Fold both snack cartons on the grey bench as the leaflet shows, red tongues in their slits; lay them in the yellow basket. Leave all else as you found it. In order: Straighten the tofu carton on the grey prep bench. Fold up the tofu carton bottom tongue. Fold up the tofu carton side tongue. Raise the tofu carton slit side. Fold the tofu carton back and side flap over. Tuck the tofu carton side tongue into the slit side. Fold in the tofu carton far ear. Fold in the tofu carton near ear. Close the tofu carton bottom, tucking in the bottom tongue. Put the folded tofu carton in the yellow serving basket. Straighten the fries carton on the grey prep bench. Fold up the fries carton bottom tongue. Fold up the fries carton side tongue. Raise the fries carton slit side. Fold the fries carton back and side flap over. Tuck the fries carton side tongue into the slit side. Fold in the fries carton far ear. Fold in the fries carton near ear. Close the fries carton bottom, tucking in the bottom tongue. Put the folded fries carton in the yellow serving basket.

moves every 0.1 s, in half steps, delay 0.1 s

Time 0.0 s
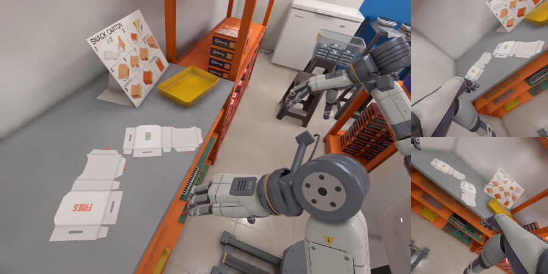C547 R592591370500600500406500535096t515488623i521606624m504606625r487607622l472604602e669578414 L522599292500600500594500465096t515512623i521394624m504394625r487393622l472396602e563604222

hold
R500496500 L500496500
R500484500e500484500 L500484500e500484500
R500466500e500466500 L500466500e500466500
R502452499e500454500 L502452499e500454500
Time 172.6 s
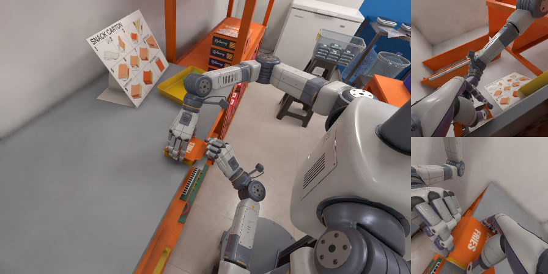C547 R499638363501600500465501406096t515485622i521603625m504600626r488600622l472596606e571592433 L519637367427526564520597483010t515471625i515436625m506456574r490460566l478461560e534658252

L517514482517500520500e491496494
L517518478522500524500
L515520479524500527500
L511522484523500528500
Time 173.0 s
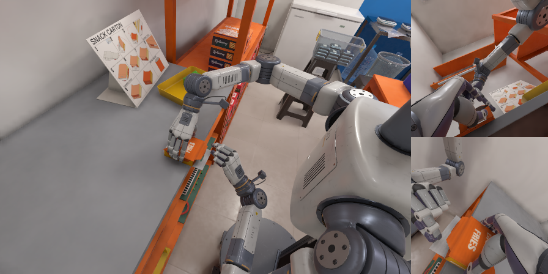C547 R499638363501600500465501406096t515485622i521603625m504600626r488600622l472596606e571592433 L525639362425509565507600494010t515471625i515436625m506456574r490460566l478461560e534658251

L505524490523500528500
L500524493524500527500
Rt499521505i499486503 L498524494523500526500
L500524496522500524500
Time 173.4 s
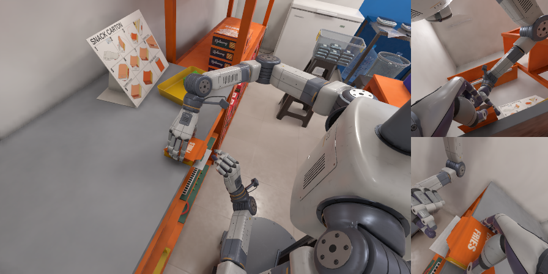C547 R499638363501600500465501406096t515485622i521603625m504600626r488600622l472596606e571592433 L527643359426482565487598512010t515471625i515436625m506456574r490460566l478461560e532658254

L498520497517500520500
L499512498510500512500
L500506500504500507500
L500502500
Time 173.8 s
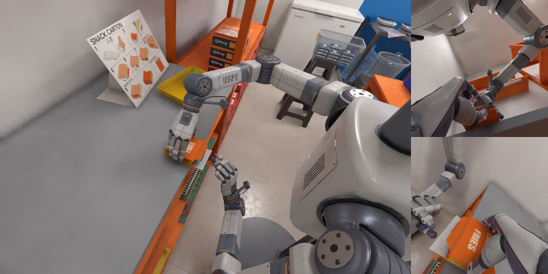C547 R499638363501600500465501406096t515485622i521603625m504600626r488600622l472596606e571592433 L527646358430464562473593524010t515471625i515436625m506456574r490460566l478461560e532658260

hold
hold
hold
L498496501496500493500
L499492503490500488500
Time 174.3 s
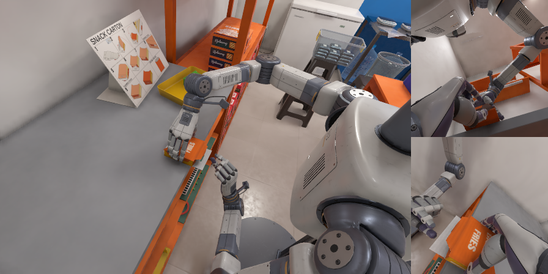C547 R499638363501600500465501407096t515485622i521602625m504600626r488600622l472596606e571592433 L527646358430463561472593524010t515471625i515436625m506456574r490460566l478461560e532658260

L499484503483498480500
L498480504480498475500
L498478504479500473500
L499478503476502473500
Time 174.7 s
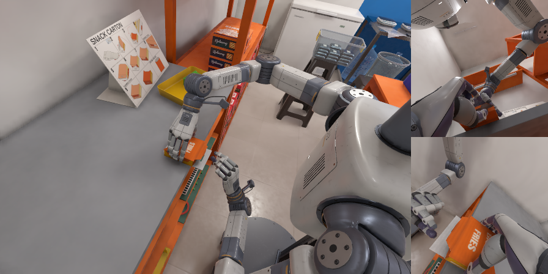C547 R499638363501600500465501407096t515485622i521602625m504600626r488600622l472596606e571592433 L527644359426479564485598514010t515471625i515436625m506456574r490460566l478461560e532658255

L499478503476500473500
L498478504476500473500
L498478504476500473500
L496480500479500473500
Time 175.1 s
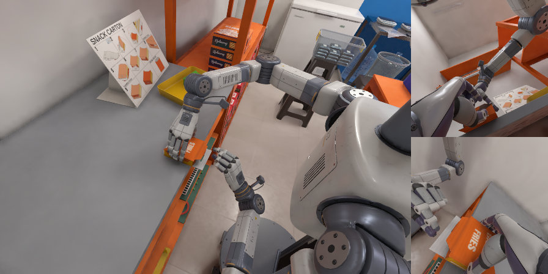C547 R499638363501600500465501407096t515485622i521602625m504600626r488600622l472596606e571592433 L526640360424506565505600496010t515471625i515436625m506456574r490460566l478461560e535658249

L490484488484490479500
L482490471490480488500
L475496457494470494500e522506491
L469498446499466498500
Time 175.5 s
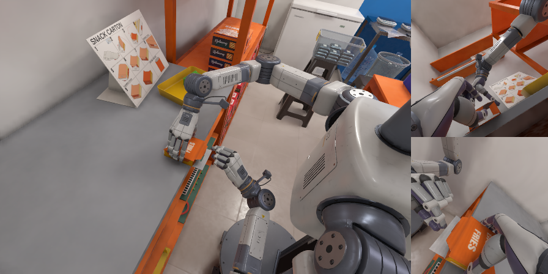C547 R499638363501600500465501407096t514485622i521602625m504600626r488600622l472596606e571592433 L524637357423525558520597485010t515471625i515436625m506456574r490460566l478461560e539660246

L467500443500464500500
L466500446500464500500
L462500455500470500500
L456500468500478500500
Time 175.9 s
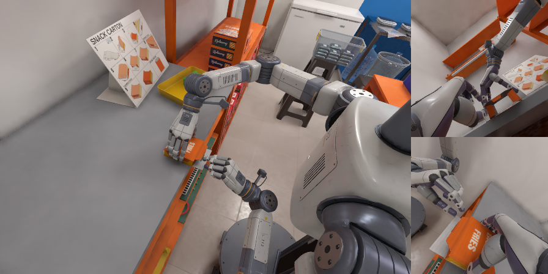C547 R499638363501600500465501407096t514485622i521602625m504600626r488600622l472596606e571592433 L517637345411526537524596490010t515471625i515436625m506456574r490460566l478461560e544661244

L459502491
L466502514500496500500
L484500527
L497500533e496506535
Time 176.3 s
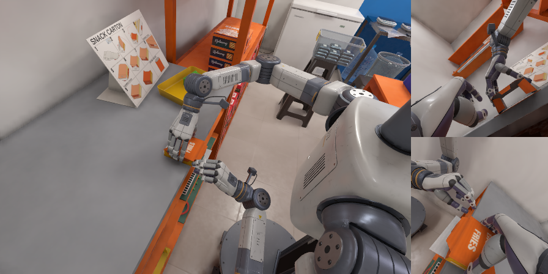C547 R499638363501600500465501407096t514485622i521602625m504600626r488600622l472596606e571592433 L509637341408526529525596492010t515471625i515436625m506456574r490460566l478461560e543661245

L505500535e497506537
Rt500521505i501487503m500498500r500496501 L502500534
L495500529
L486500523500502500500
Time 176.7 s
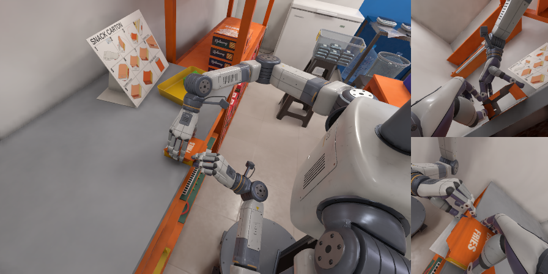C547 R499638363501600500465501406096t514485622i521602625m504600626r487600622l472596606e571592433 L509637349408526528525597492010t515471625i515436625m506456574r490460566l478461560e543662252

L477500517
L475500509500500500500
L483500503
L500500500
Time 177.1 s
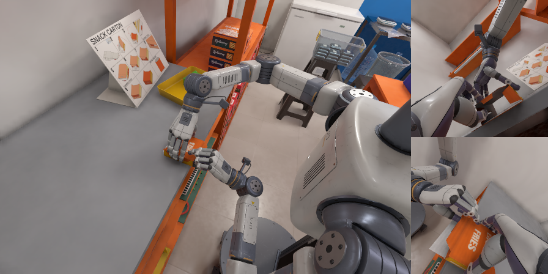C547 R499638363501600500464501407096t515486622i522603625m504601626r487600622l472596606e571592433 L505637352408526529525597492010t515471625i515436625m506456574r490460566l478461560e541662255

L521500492
L537500484
L546502476
L550502474
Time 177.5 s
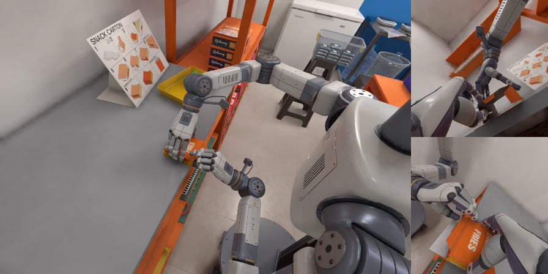C547 R499638363501600500464500407096t514486622i522603625m504601626r487600622l472596606e571592433 L508637351408526529525596492010t515471625i515436625m506456574r490460566l478461560e543662254

L539502487502506503500
L523504507505514508500
L519508523506522513500
L524510530507526515500
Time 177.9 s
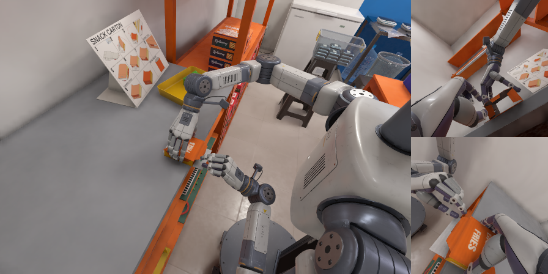C547 R499638363500600500464500407096t514486622i522603625m504601626r487600622l472596606e571592433 L516637348409523533522597493010t515471625i515436625m506456574r490460566l478461560e545662250

L526508531510528515500
L526508531511530517500e461486501
Rt501520505i499487503m500497500 L526510531510530515500e458486505
L523510528508528516500e464488506
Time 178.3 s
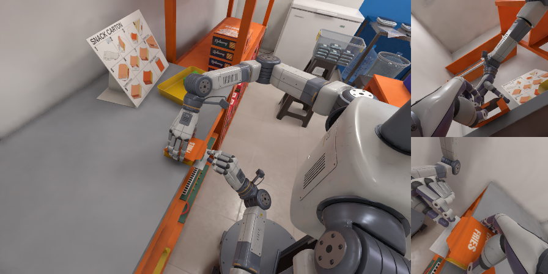C547 R499638363501600500465501407096t514486622i522603625m504601626r487600622l472596606e571592433 L521638354414512549512599496010t515471625i515436625m506456574r490460566l478461560e539660250

L518514522513522520500
L512518511517514523500
L507522503519506523500
L501524497520502525500
